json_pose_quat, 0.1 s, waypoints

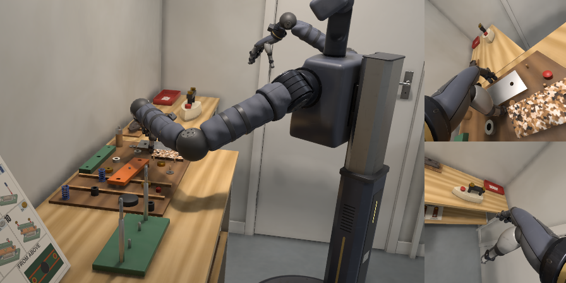R 538 -325 279, 0 0 -100, 100 1 0, 96, tips 15 -12 123, 21 106 124, 4 106 125, -13 107 122, -28 104 102. L 576 288 33, 13 -15 -98, -52 83 -20, 71, tips 15 -4 124, 24 -90 125, 6 -90 125, -10 -40 66, -22 -39 59. Base. Camera -587 1397 621, 59 -74 -33, -77 -64 6
{"right": {"position": [0.538, -0.325, 0.279], "rotation": [0.001, -0.704, -0.710, 0.000], "gripper": 0.096, "thumb": [0.015, -0.012, 0.123], "index": [0.021, 0.106, 0.124], "middle": [0.004, 0.106, 0.125], "ring": [-0.013, 0.107, 0.122], "little": [-0.028, 0.104, 0.102]}, "left": {"position": [0.576, 0.288, 0.033], "rotation": [0.041, -0.273, 0.957, -0.092], "gripper": 0.071, "thumb": [0.015, -0.004, 0.124], "index": [0.024, -0.090, 0.125], "middle": [0.006, -0.090, 0.125], "ring": [-0.010, -0.040, 0.066], "little": [-0.022, -0.039, 0.059]}, "base": [0.000, 0.000, 0.000]}

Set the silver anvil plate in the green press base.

{"right": {"position": [0.539, -0.325, 0.279], "rotation": [0.000, -0.707, -0.707, 0.000]}, "left": {"position": [0.576, 0.288, 0.031], "rotation": [0.040, -0.274, 0.957, -0.093], "gripper": 0.065, "thumb": [0.015, -0.009, 0.124], "index": [0.024, -0.085, 0.125], "middle": [0.006, -0.085, 0.125], "little": [-0.021, -0.039, 0.059]}, "base": [0.000, 0.000, 0.001]}
